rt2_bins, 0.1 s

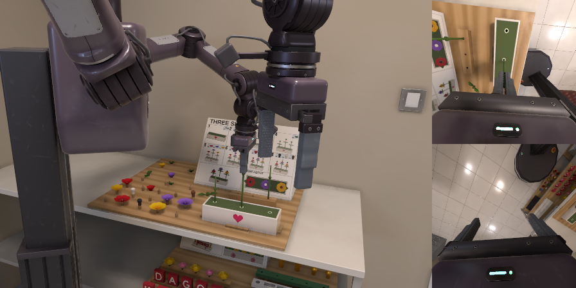R 290 -439 458, 0 0 -100, 0 100 0, 110. L 460 159 210, 0 0 -100, -58 -81 0, 3. Base. Camera 75 -857 622, 26 92 -29, 96 -26 3

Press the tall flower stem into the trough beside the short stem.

0 128 128 128 128 128 128 0 128 128 124 128 128 128 255 128 128 128
